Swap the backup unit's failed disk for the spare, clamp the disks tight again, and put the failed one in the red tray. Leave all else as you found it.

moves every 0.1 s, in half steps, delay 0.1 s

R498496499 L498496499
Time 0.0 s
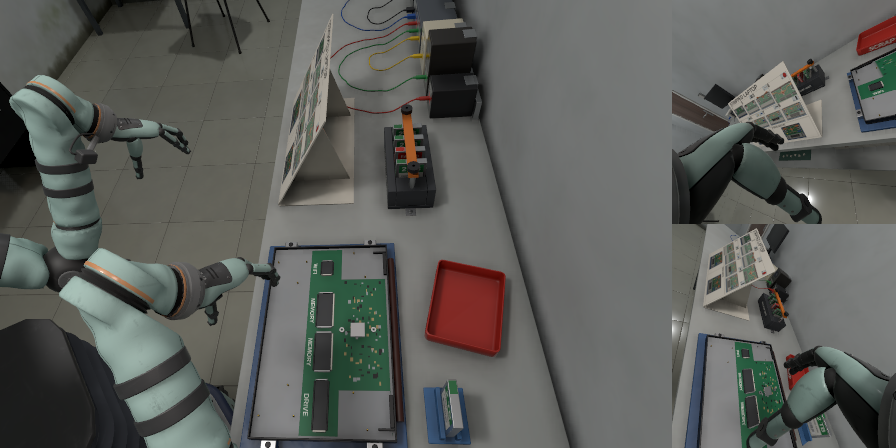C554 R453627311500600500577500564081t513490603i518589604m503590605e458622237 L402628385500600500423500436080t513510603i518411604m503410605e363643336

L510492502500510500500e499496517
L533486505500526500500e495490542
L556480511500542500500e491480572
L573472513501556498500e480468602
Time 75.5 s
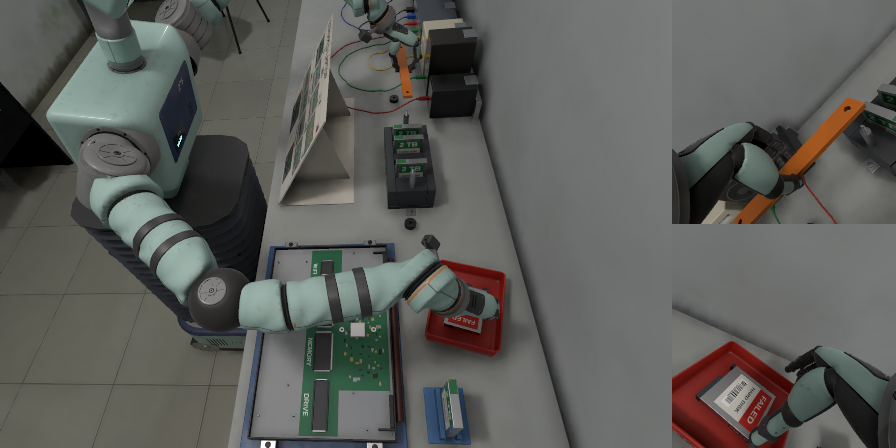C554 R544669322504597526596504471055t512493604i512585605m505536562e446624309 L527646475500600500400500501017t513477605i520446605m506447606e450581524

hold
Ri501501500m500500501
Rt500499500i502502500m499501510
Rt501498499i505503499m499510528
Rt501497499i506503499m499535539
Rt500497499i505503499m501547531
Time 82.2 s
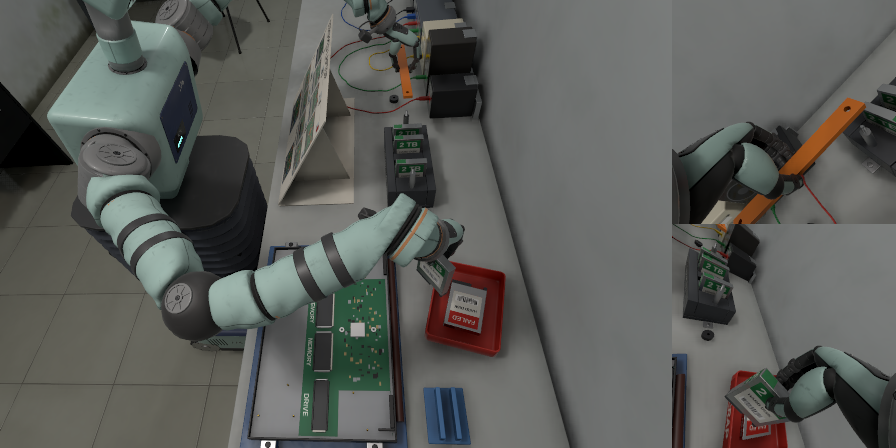C554 R529644339500600499581500559011t513525604i520549605m506548606e441616304 L527646475500600500400500501017t513477605i520446605m506447606e450581524

R494468611500464500500
R494470611500464500500e547490553
R494472611502464501500e547490559
R494470611503464499500e548492566
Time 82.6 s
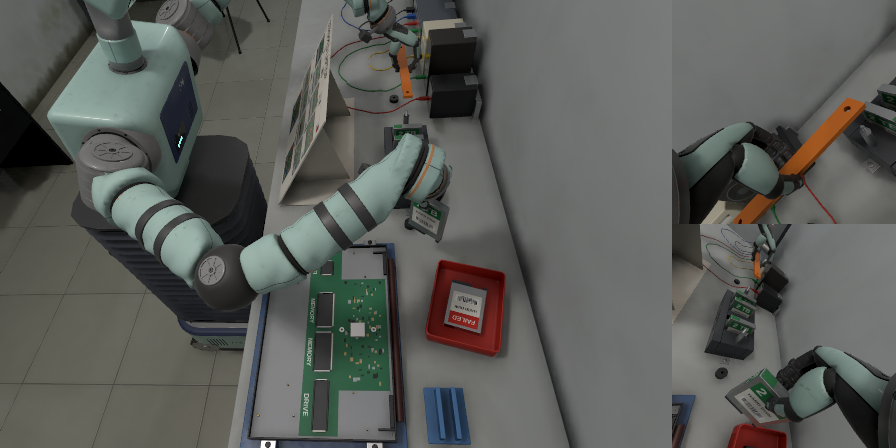C554 R528638364500600499561500579011t513525604i520549605m506548606e450614313 L527646475500600500400500501017t513477605i520446605m506447606e450581524

R494470611501464498500 Lt501487496m500506497
R493470610500464500500
R492476612500464500500
R494486611501464498500i500496499m499494497
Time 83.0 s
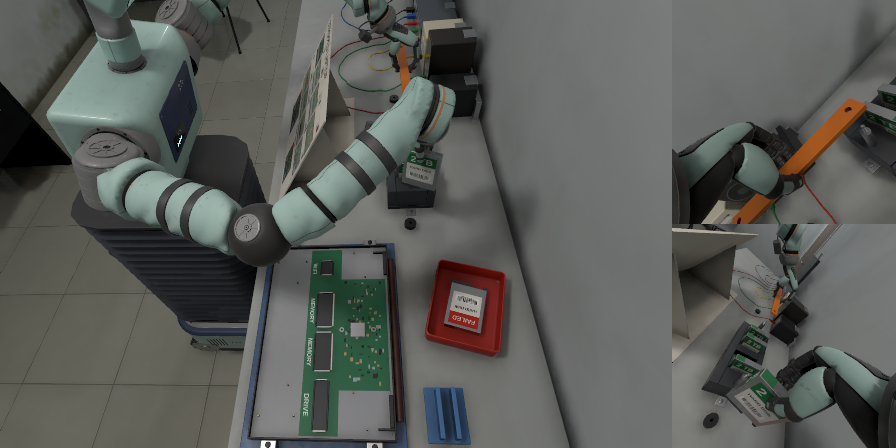C554 R527633388500600500537500593011t513525604i520549605m506548606e460612328 L527646475500600500400500501017t513476604i520446605m506446605e450581524

R495506609501464498500
R493526603500466500500
R492540590500472500500
R493548573501476498500
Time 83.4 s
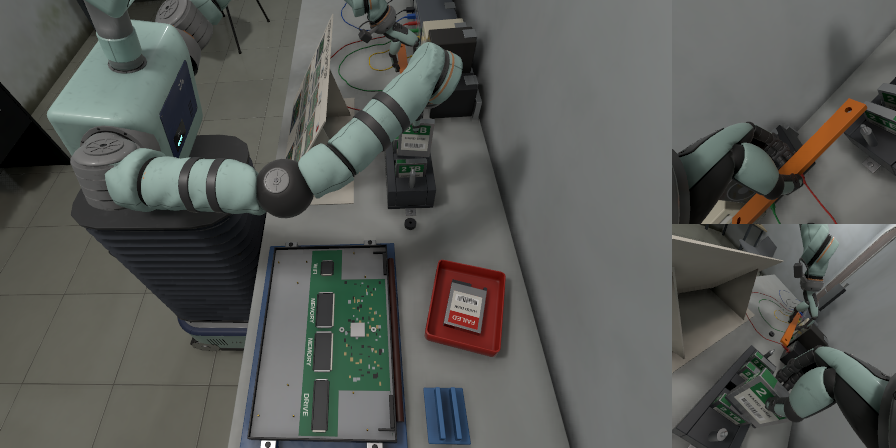C554 R527637412500600500510500599011t513525604i521549605m505548606e467611349 L527646475500600500400500501017t513476604i520446605m506446605e450581524

R496546540501486498500
R496540509
R497528497
R495514496
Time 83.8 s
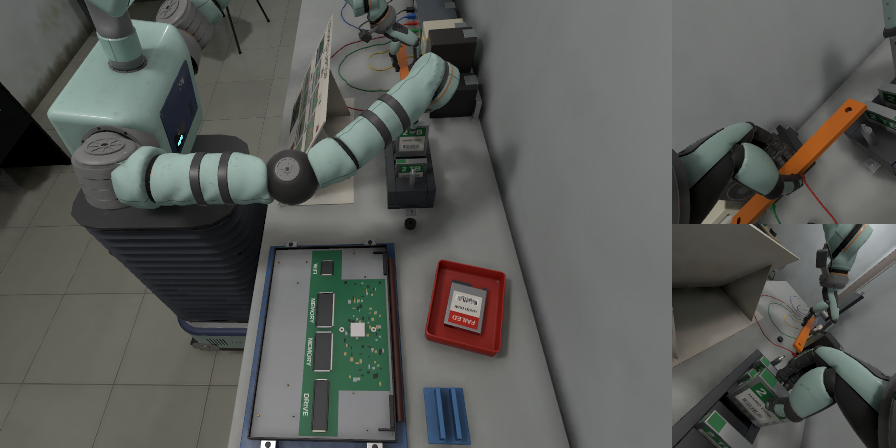C554 R527647420500600500502500600011t513525604i521549605m505548605e468616359 L527646475500600499400500501017t513476604i520446605m506446605e449581524

R494504498
R496498498
hold
hold
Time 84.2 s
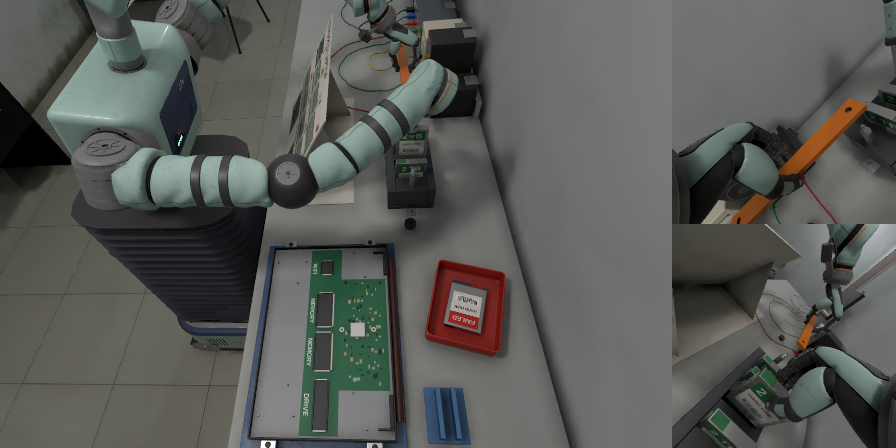C554 R527649420500600500502500600011t513525604i521549605m505548605e468618359 L527646475500600499400500501017t513476604i520446605m506446605e449581524

hold
hold
hold
hold
hold
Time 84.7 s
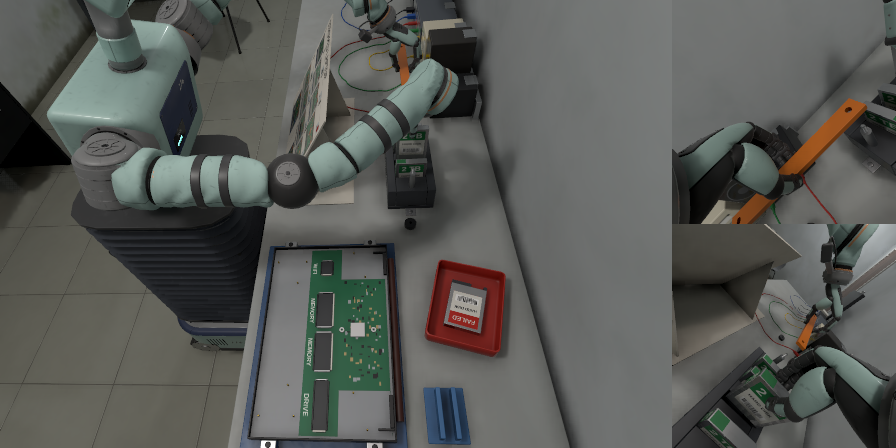C554 R527649420500600500502500600011t513525604i521549605m505548605e468618359 L527646475500600500400500501017t513476604i520446605m506446605e449581524

hold
hold
R495496496
R496496494
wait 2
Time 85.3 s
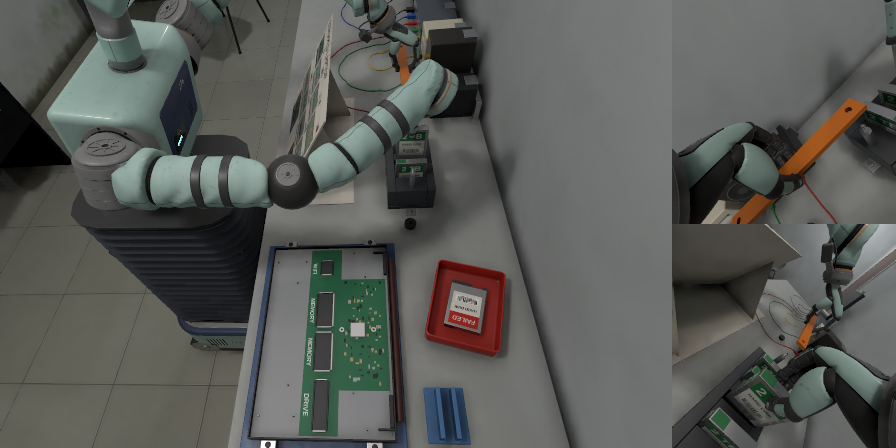C554 R527649420500600500502500600011t513525604i521549605m505548605e468618358 L527646475500600499400500501017t513476604i520446605m506446605e449581524

hold
R494502500503496499500
R493510501503494499500
R493514501
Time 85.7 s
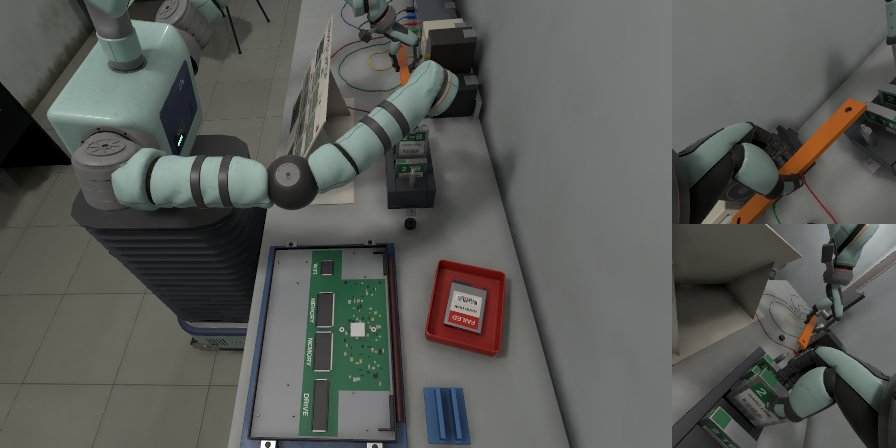C554 R526650420500600501501499600011t513525604i521549605m505548605e468619358 L527646475500600499400500501017t513476604i520446605m506446605e449581524

R494514500500498500500
R496518498
R496524498
R496532498
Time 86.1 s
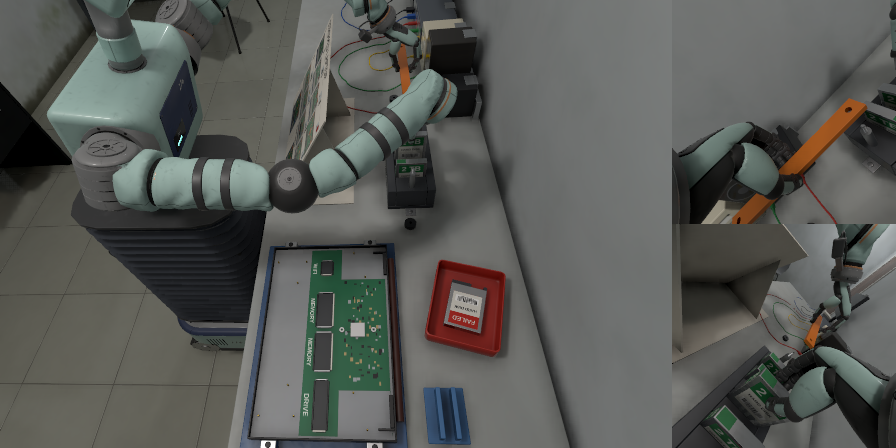C554 R526654420500600501499499600011t513525604i521549605m505548605e468621359 L527646475500600499400500501017t513476604i520446605m506446605e449581524

R496538498
R494532498
R494522498
R496514498
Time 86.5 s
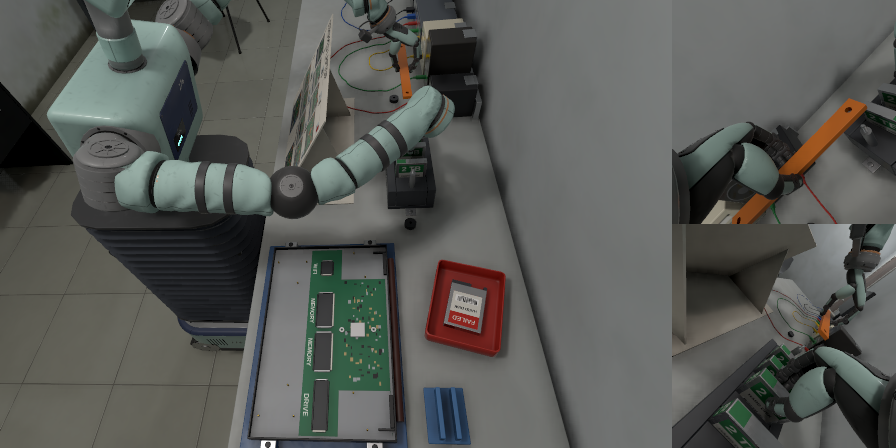C554 R526663420500600501499499600011t513525604i521549605m505548605e467626359 L527646475500600500400500501017t513476604i520446605m506446605e449581524

R496508498
hold
hold
hold
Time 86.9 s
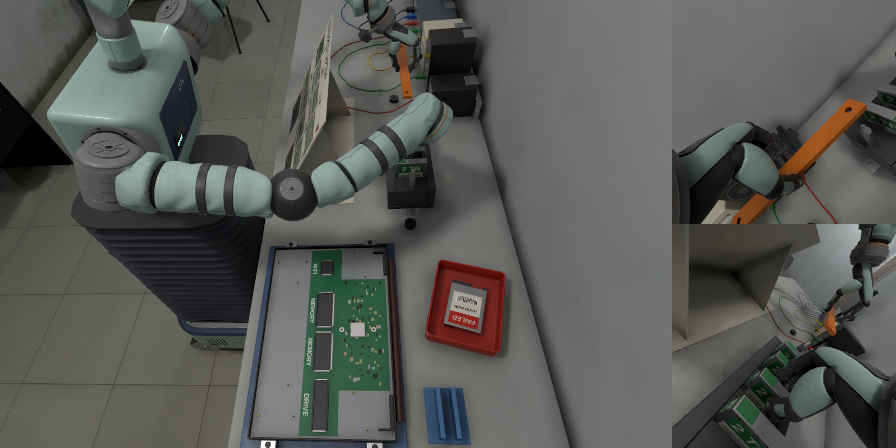C554 R526665420500600501499499600011t513525604i521549605m505548605e466627359 L527646475500600499400500501017t513476604i520446605m506446605e449581524

R497500497t500505499i499498500m500497499
Rt500499500i500499500m500499500
R496498498i500501500m500501500 Lt502487496m499507498
Rt500498500i500502500m500502500
Rt500498500i500503500m500503500
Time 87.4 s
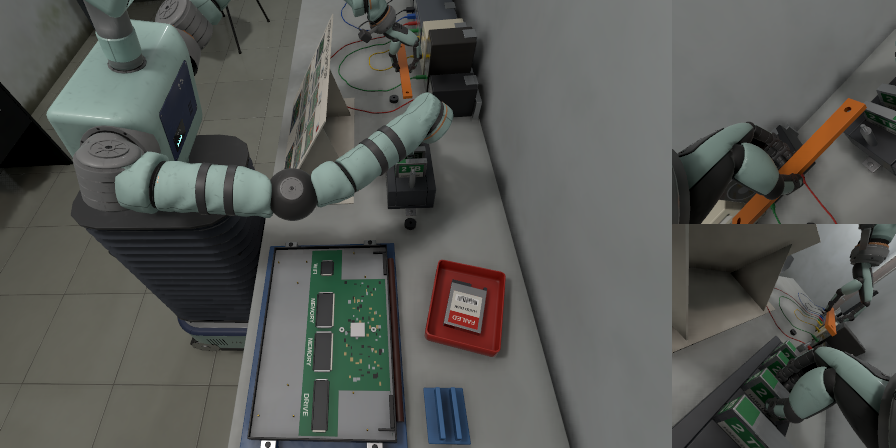C554 R526665420500600501499499600013t513523605i521550606m505549606e466627359 L527646475500600499400500501017t514476604i520446605m506446606e450581524

Rt500499500
R496498498
Rt500501500m500503500
R496490498t500502500
R496478498
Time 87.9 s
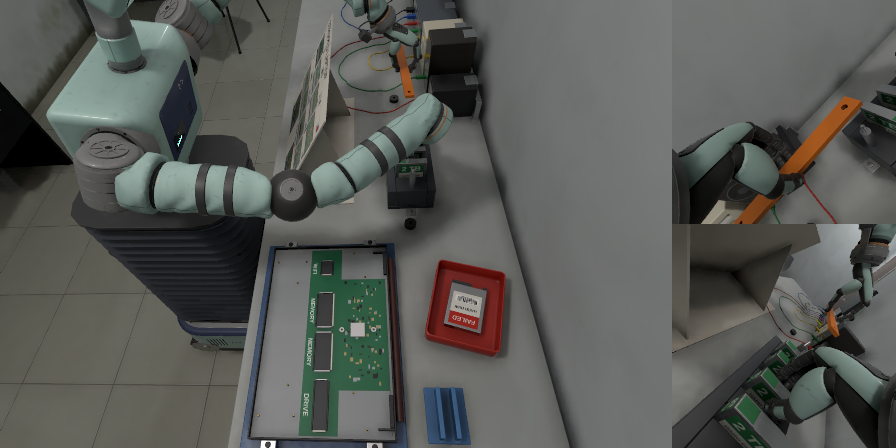C554 R526665420500600501499499600016t513522605i521552606m505550605e466628359 L527646475500600500400500501017t514476604i520446605m506446606e450581524

R496470500
R496470498
R497470492500506500500t500496500i500506500m500506500e504482491
R495472485500518500500t500490500i500512500m500512500
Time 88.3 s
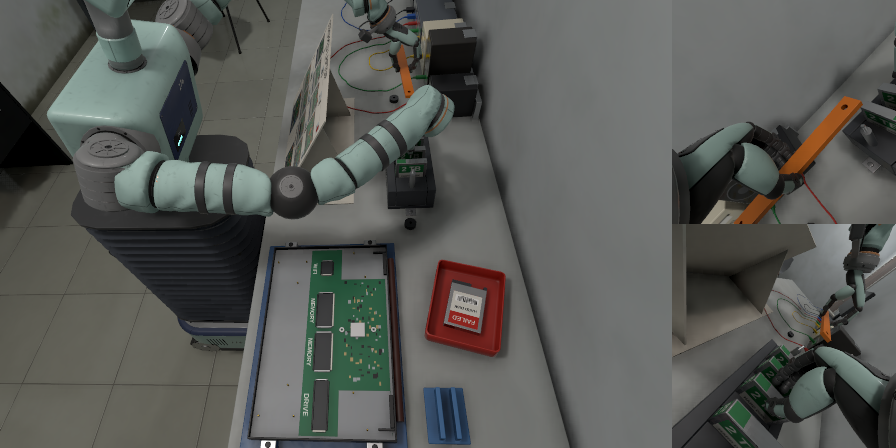C554 R526661420500600501499499600016t513524605i521552606m505552605e467625359 L527646475500600499400500501017t514476604i520446605m506446606e449581524

R496474472500530500500t500487500i500514500m500514500
R496476459500544500500 Lt500488496
R494478452500556500500 L497498486
R494478452502558501500 L497500466
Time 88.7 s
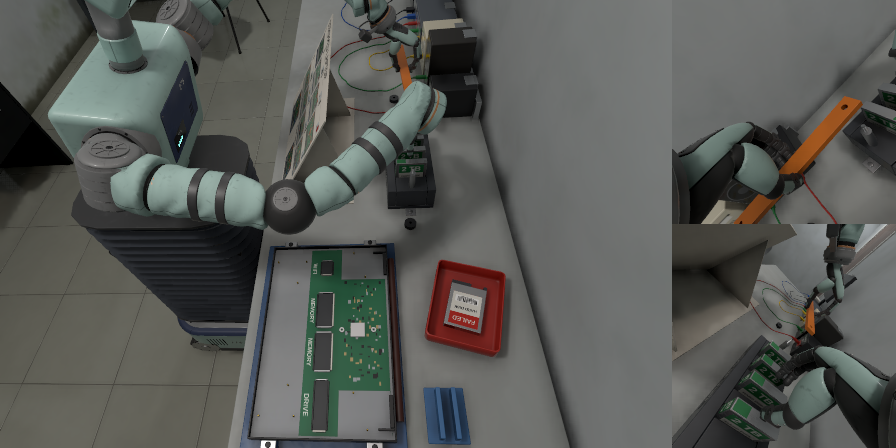C554 R526655415501600500522500598040t513513605i521566606m505566605e466623347 L527646475500600499400500501017t514476604i520446605m506446606e449581524

R496480453502558501500 L496502444
R497482451500558500500 L498506423
R495486450500558500500 L497508410
R494496452501560503500 L498508403
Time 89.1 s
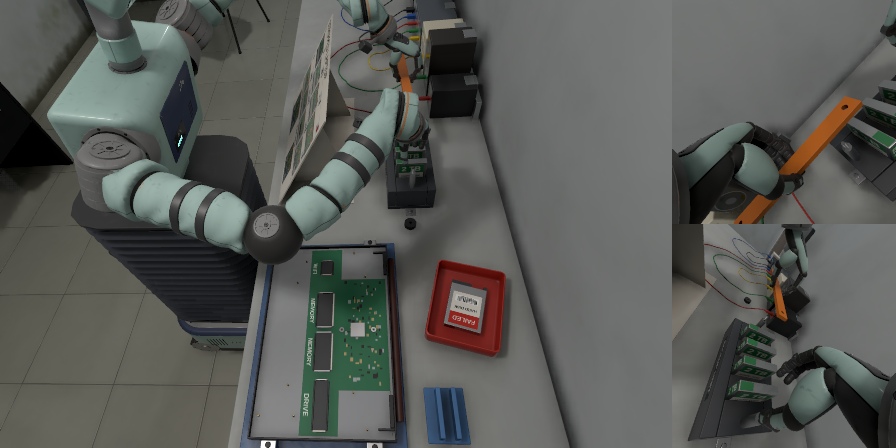C554 R525652404501600500562499578044t513511605i521567606m505568605e462620332 L527648464500600500400500501017t514476604i520446605m506446606e455581517

R496512453501558503500 L497508405e537500422
R496534453500558500500 L495508404
R496560457500554500500 L496508407
R496582464500548500500 L498506412
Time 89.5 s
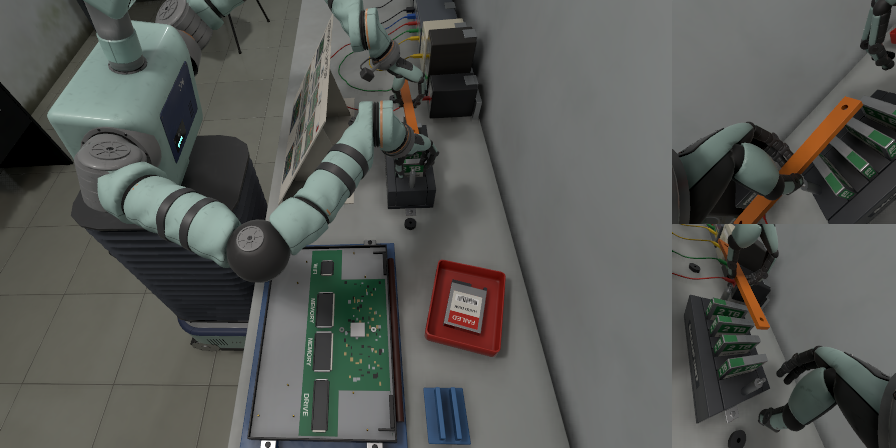C554 R525655393501600500590499543044t513511605i521567606m505568605e458618324 L527650442500600500400500501017t514476604i520446605m506446606e462581501

R496590468500544500500 L497506429t499488496
R497584471500538500500 L497506451
R496566479500530500500 L497506471
R495546485500522500500 L497508488
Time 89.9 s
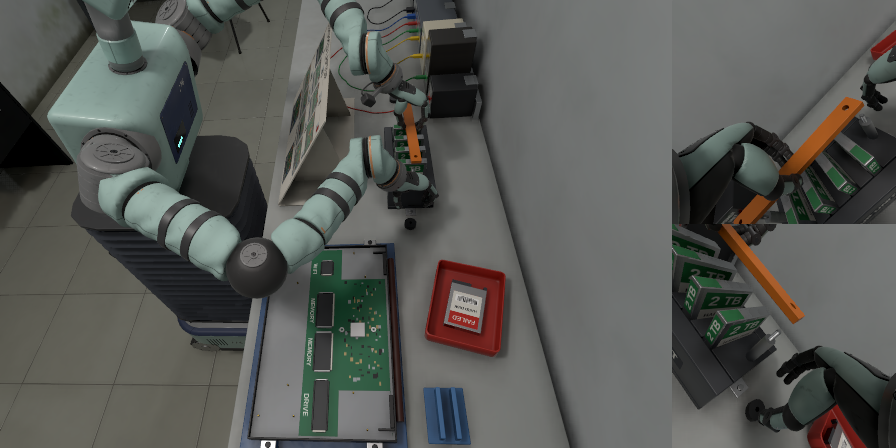C554 R525675385500600500599500511044t513511605i521567606m505568605e456626323 L527653426500600500400500501017t513476604i520446605m506446606e466583488

R498528490500514500500 L496506498
R497516497500508500500
R496506498 L497498501
hold
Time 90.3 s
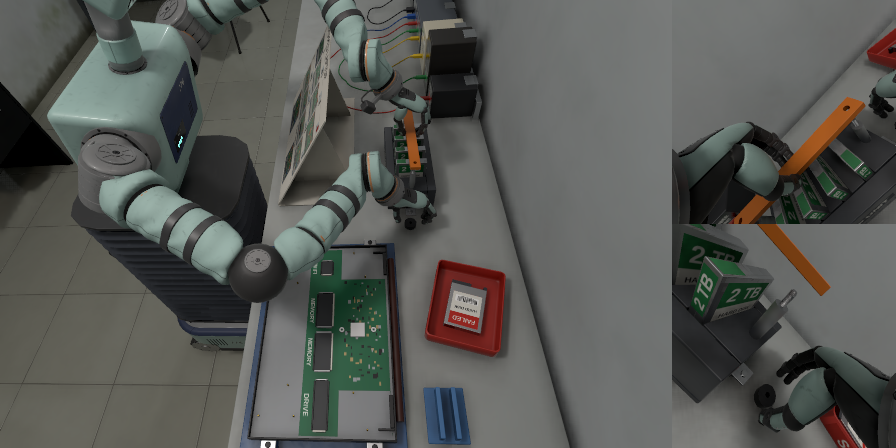C554 R525683383500600501600500499044t513511605i521567606m505568605e455631323 L527654424500600500400500501017t513476604i520446605m506446606e467584486

R497498501
hold
hold
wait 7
R498496504 L498498504
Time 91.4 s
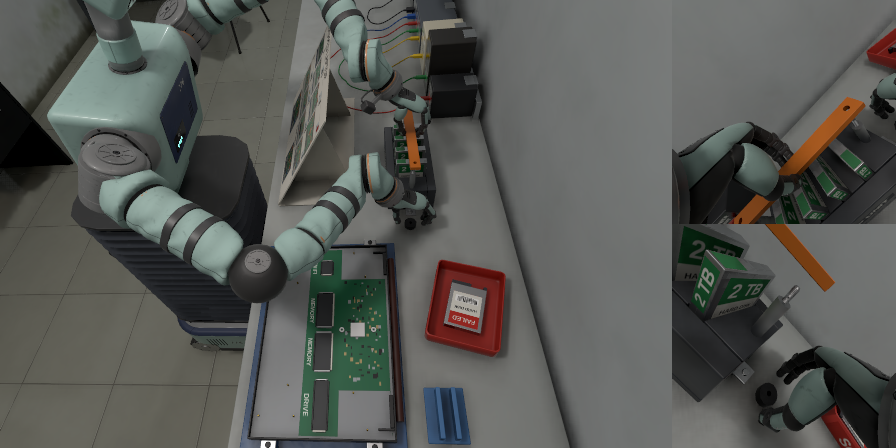C554 R524683383500600501600500499044t513511605i521567606m505568605e455631323 L527654424500600500400500501017t513476604i520446605m506446606e467584486

R500496504
L497496503
hold
hold
hold
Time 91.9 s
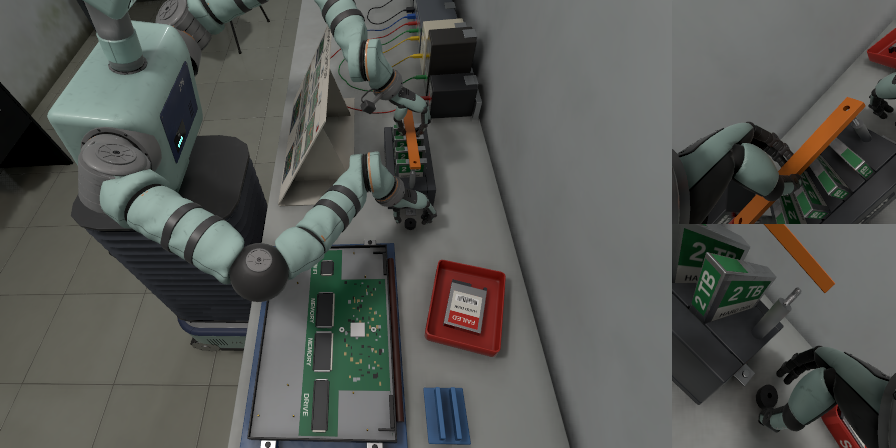C554 R525683383500600501600500499044t513511605i521567606m505568605e455631324 L527655425500600500400500501017t513476604i520446605m506446606e467584486

L496500500502502494500
L495504502504504491500
L495504502
L497506501501500498500
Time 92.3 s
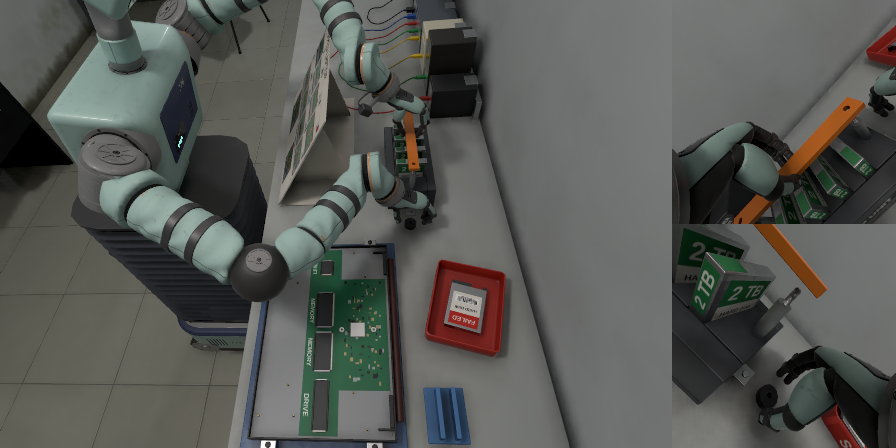C554 R525683383500600501600500499044t513511605i521567606m505568605e455631324 L526655425504600501400504503017t513476604i520446605m506446606e467584486

L497508501t501489497m499508496
L497508501
L497506501
L497506501
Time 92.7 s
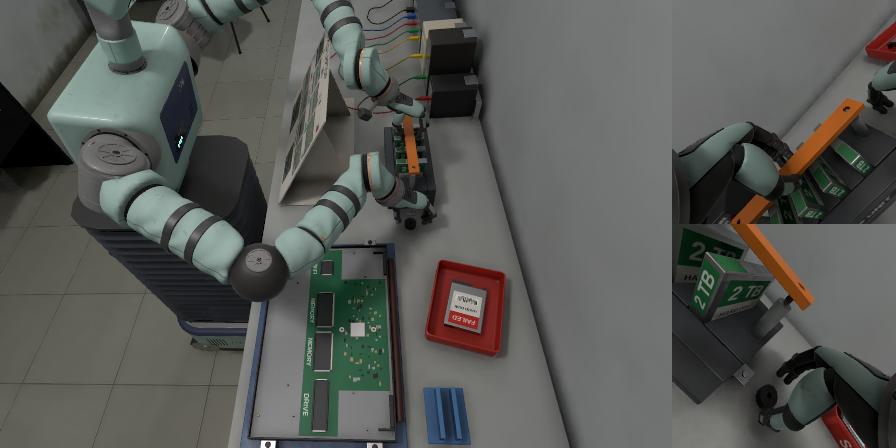C554 R525683383500600501600500499044t513511605i521567606m505568605e455631324 L526658425504600502400504503017t513476604i520446605m505447605e467585486

L497506501
L497506501
L497508501e504508491
L497496501e500502500
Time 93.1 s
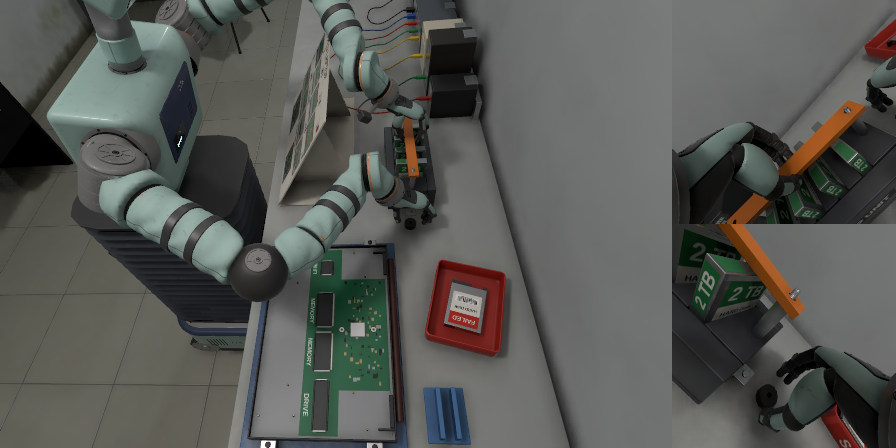C554 R525683383500600501600500499044t513511605i521567606m505568605e455631324 L526659425505600501400505503017t513476604i519446605m505447605e468586486

Lt500488497m500506498
L499498502
hold
hold
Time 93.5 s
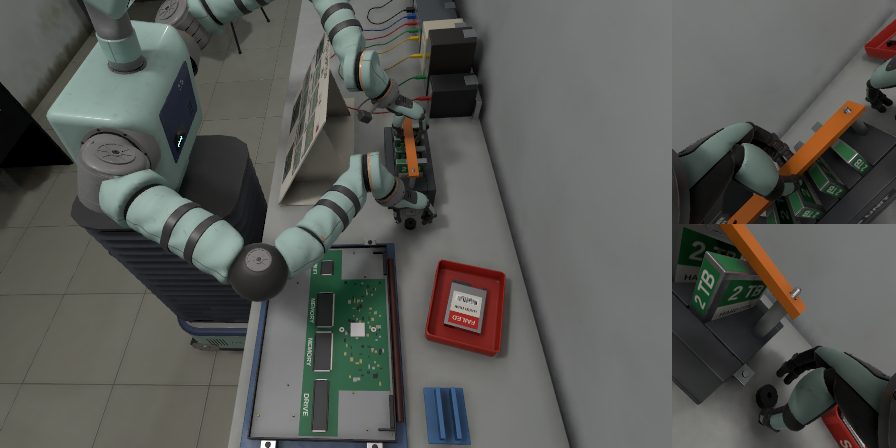C554 R525683383500600501600500499044t513511605i521567606m505568605e455631324 L526659425504600502400504503017t513476604i519446605m505447605e468586486

hold
L499492502
L499484502
L497480501
L496480500
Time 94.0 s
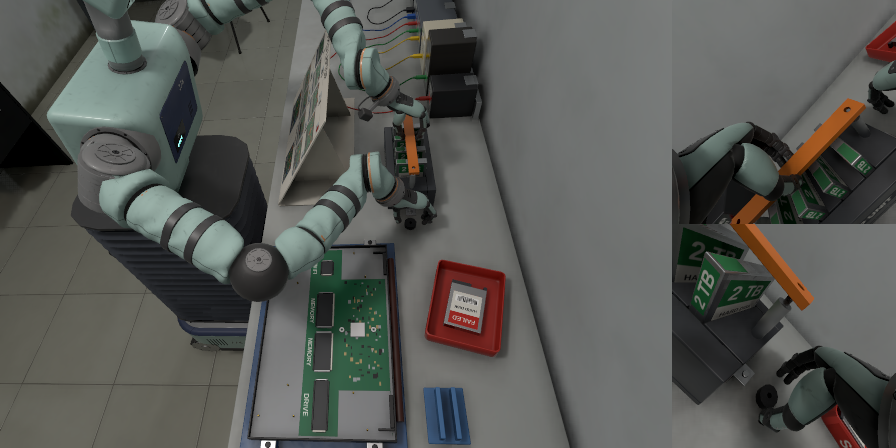C554 R525683383500600501600500499044t513511605i521567606m505568605e455631324 L527657425504600502400504503017t513476604i519446605m505447605e467585486

L497482501
L497484501
L497488501
hold
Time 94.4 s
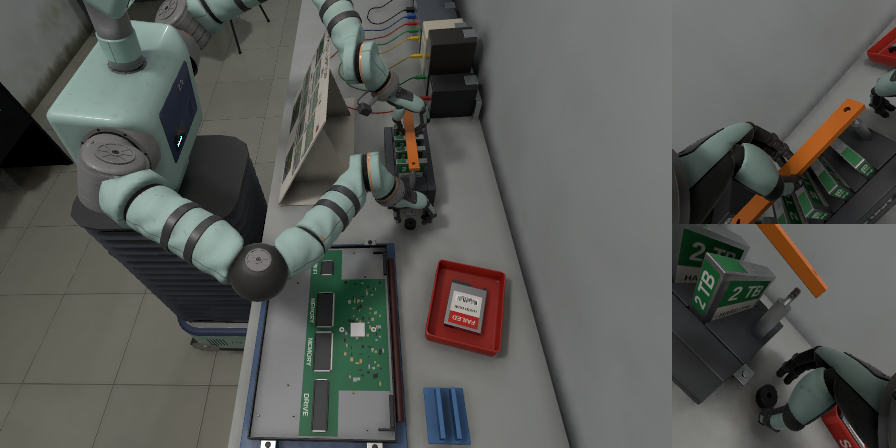C554 R525683383500600501600500499044t513511605i521567606m505568605e455631324 L526654425504600501400504503017t513476604i519446605m505447605e467583486

hold
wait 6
L499498502498500504500
L499502502496502509500
L499504502495502511500
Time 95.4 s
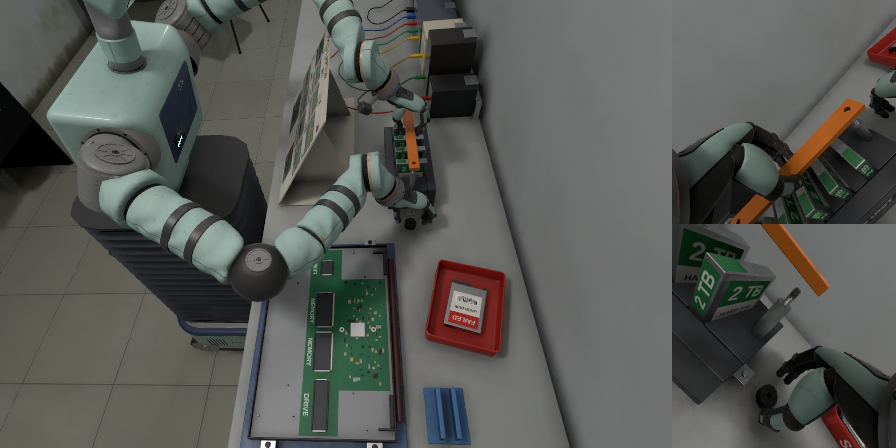C554 R525683383500600501600500499044t513511605i521567606m505568605e455631324 L527654425503600501400503503017t513476604i519446605m505447605e467584486

L501506503
L499508502
L497508501
L496508500
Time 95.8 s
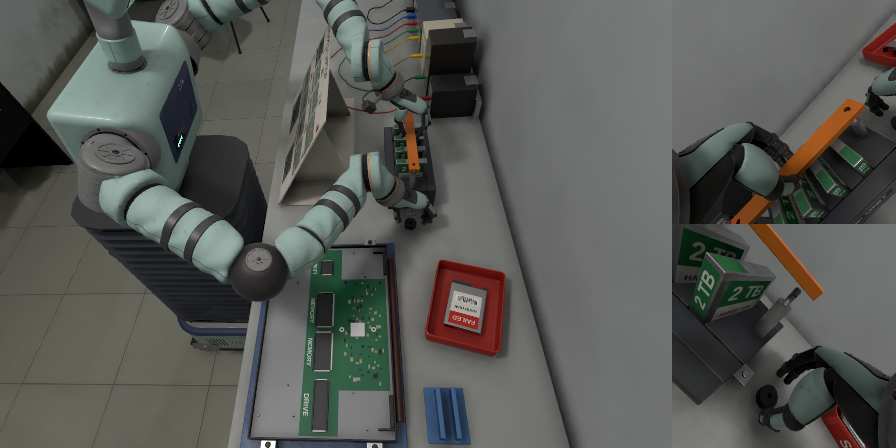C554 R525683383500600501600500499044t513511605i521567606m505568605e455631324 L527656425498600499400498504017t513476604i519446605m505447605e467586487

L497508501
L497508501
L497508501
L497508501
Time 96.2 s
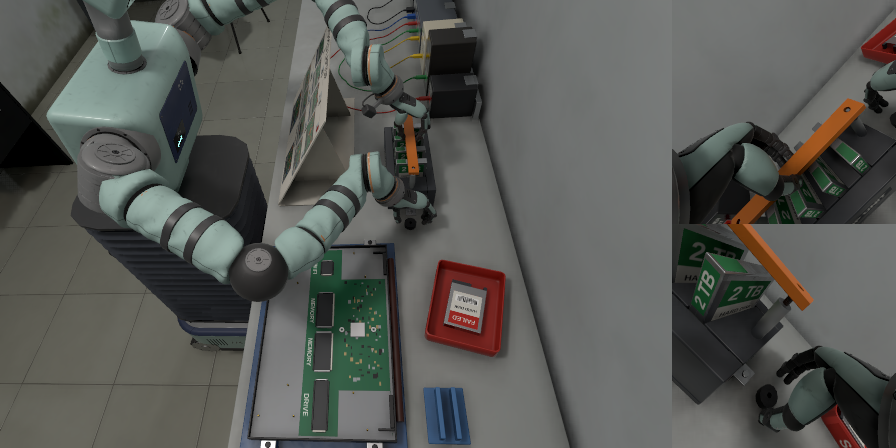C554 R525683383500600501600500499044t513511605i521567606m505568605e455631324 L527659425498600499400498504017t513476604i519446605m505447605e468587487

L497508501
L497506501
hold
hold
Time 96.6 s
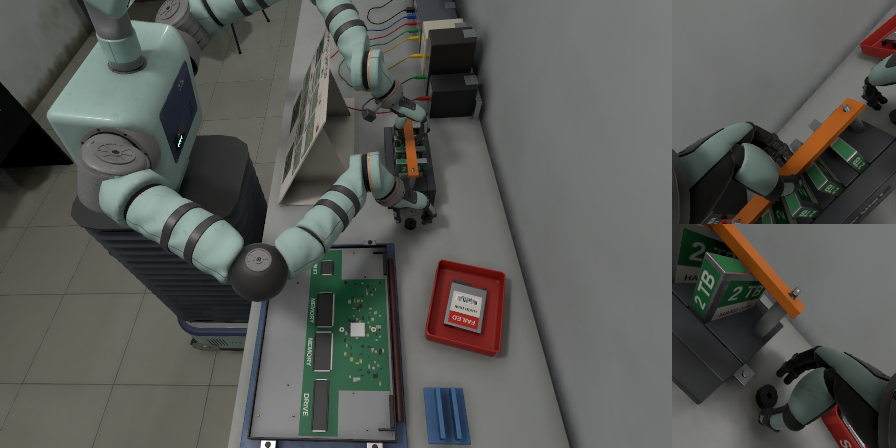C554 R525683383500600501600500499044t513511605i521567606m505568605e455631324 L527661425498600499400498504017t513476604i519446605m505447605e468588486

hold
Lt500494499i500503499m500503499
Lt500499500i500500501m500501500
Lt500501500i500499500m500499500
Lt500501500i500498500m500498500
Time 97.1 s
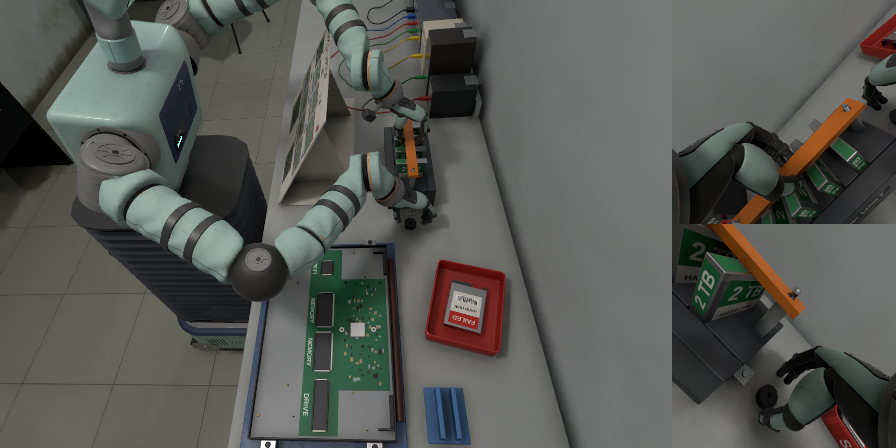C554 R525683383500600501600500499044t513511605i521567606m505568605e455631324 L527661425498600499400498504018t513477604i520446605m505446605e468588486

Lt500502500i500497500m500497500
Lt500502500i500497500m500497500
Lt500504500i500496500m500496500
Lt500502500
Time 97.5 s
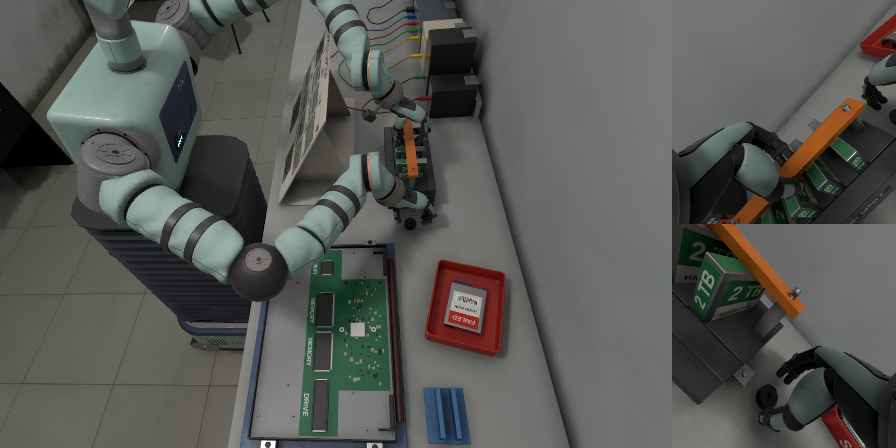C554 R525683383500600501600500499044t513511605i521567606m505568605e455631324 L527661425498600499400498504024t513480604i520443606m505443605e468588486

hold
hold
L497486503t500504500i500495500m500495500
L498466506t500507500i500492500m500492500
L496442514498506499500t500507500
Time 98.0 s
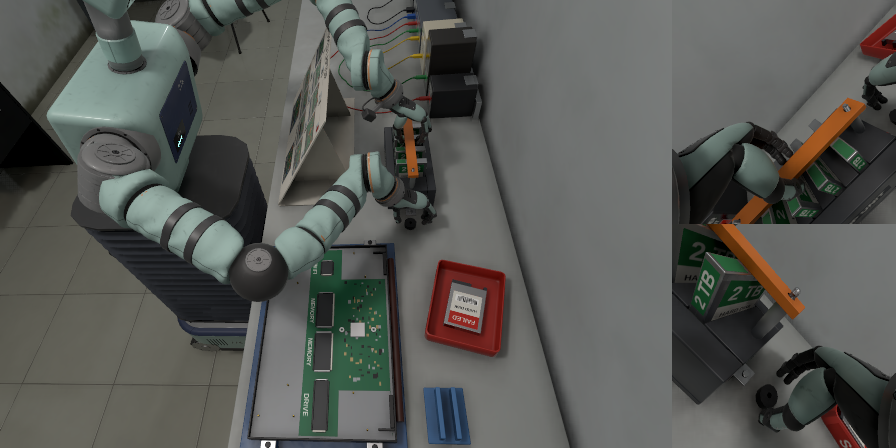C554 R525683383500600501600500499044t513511605i521567606m505568605e455631324 L527660425498600499400498504030t512482604i520439606m505440605e468588487

L496422529500512500500
L495408542500516500500m500498500
L496398550500518500500
L495392552500520500500e467464551
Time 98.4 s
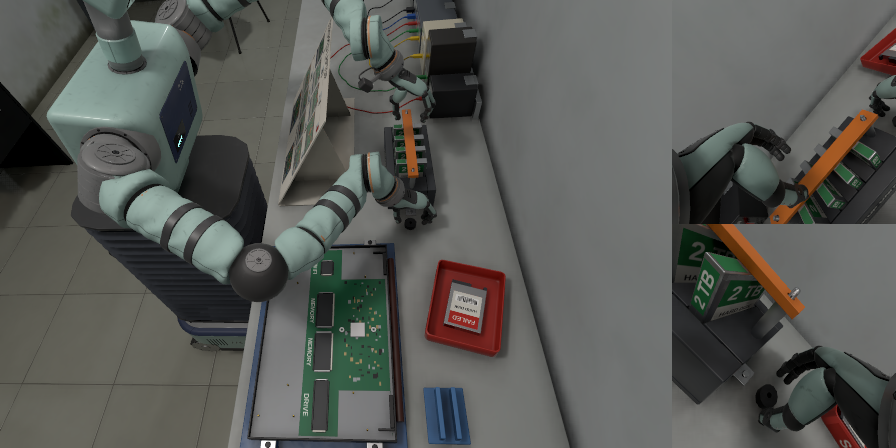C554 R525683383500600501600500499044t513511605i521567606m505568605e455631324 L526645430499600499401499512043t512488604i520433605m505433605e464581495

L495392552500520500500
L494414565500526500500
L495452589500536500500
L494492606500542500500
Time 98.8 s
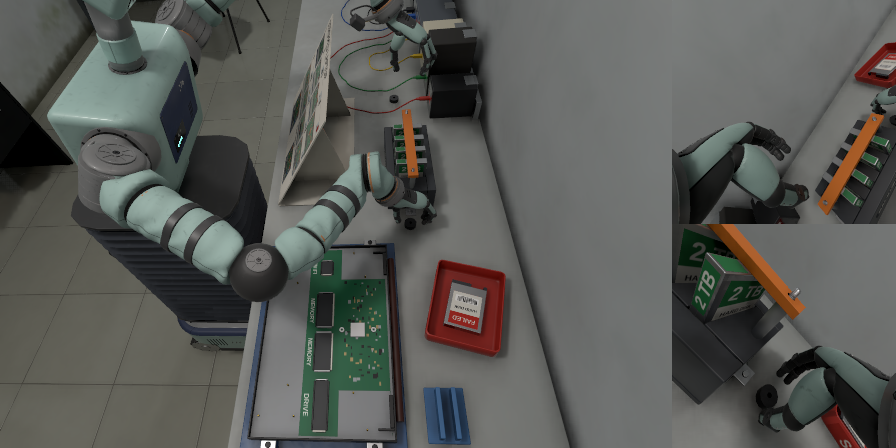C554 R525683383500600501600500499044t513511605i521567606m505568605e455631324 L526623443499600499404499529043t512489604i520432605m505432605e456575508

L493520614503544499500
L494534612503544499500
L494544606500542500500
L494562591500536500500
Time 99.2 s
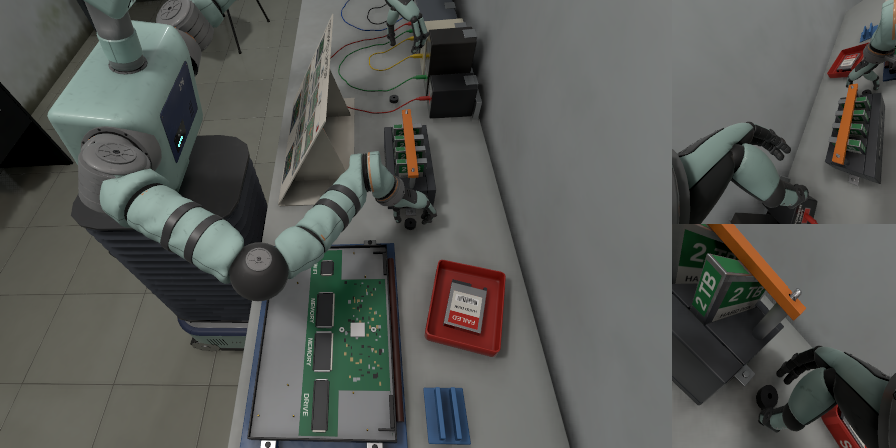C554 R525683383500600501600500499044t513511605i521567606m505568605e455631324 L525626468499600500419500558043t512489604i520432605m505432605e449585527

L495584569503528499500e490548528
L497600553503522499500e497546516
L498606547500520500500
L495606543500518500500
